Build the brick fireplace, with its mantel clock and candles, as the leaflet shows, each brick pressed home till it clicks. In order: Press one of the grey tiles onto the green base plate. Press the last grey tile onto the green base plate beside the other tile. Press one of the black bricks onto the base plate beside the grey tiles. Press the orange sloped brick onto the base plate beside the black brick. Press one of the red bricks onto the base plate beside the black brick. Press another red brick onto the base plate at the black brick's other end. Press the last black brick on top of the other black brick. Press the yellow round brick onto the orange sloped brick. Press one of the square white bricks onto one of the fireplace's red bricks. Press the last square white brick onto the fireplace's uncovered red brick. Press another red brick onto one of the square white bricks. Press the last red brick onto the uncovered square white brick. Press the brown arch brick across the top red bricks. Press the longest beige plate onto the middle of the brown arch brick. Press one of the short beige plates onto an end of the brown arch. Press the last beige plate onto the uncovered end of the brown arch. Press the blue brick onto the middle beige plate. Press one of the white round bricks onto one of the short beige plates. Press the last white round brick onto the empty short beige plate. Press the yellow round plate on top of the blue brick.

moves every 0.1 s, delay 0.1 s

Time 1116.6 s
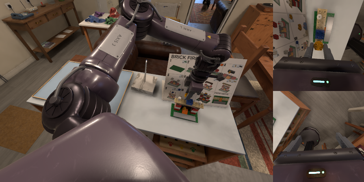C550 R629575229504600501552499414110e585499165 L570624340499600500475500403030e499532342 E554550

L506505497
L500504499
hold
hold
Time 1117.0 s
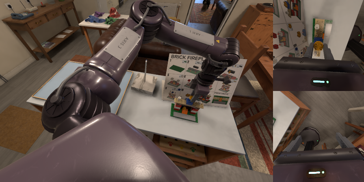C551 R629574229504600501552499414110e585499165 L575626337500600500474500403030e503534340 E554550

hold
hold
hold
L498499501
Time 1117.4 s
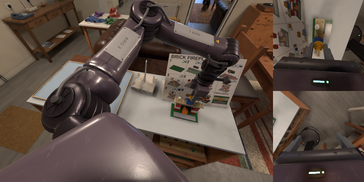C550 R629575229504600501552499414110e585499165 L575627337500600500474500403030e503534340 E554550

L497499501
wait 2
L499500500
hold
L498502500
